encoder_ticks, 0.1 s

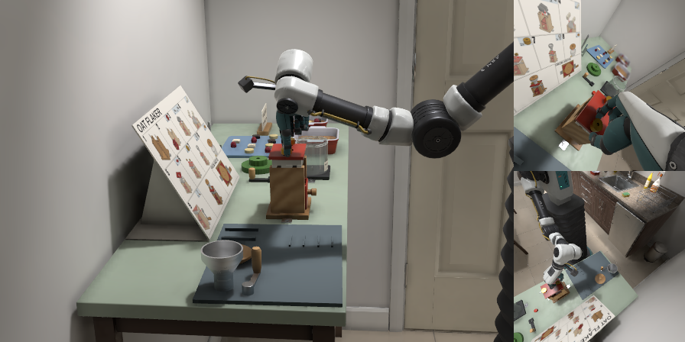R joints 35 17 76 -24 -108 78, 496 -464 170, 0 1 -100, -11 -99 -1, 16, tips 15 26 124, 17 68 126, 6 45 62, -10 41 56, -22 42 51. Torso joints 444. Base. Camera 728 986 609, -10 -94 -32, -99 12 -4
2451,2244,2910,1774,816,2933,16,15,26,124,17,68,126,6,45,62,-10,41,56,-22,42,51,444,0,0,2048

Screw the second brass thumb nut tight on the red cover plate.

2355,2302,3063,1907,918,2707,16,15,25,124,16,68,126,6,44,68,-10,40,60,-21,40,54,444,0,0,2048
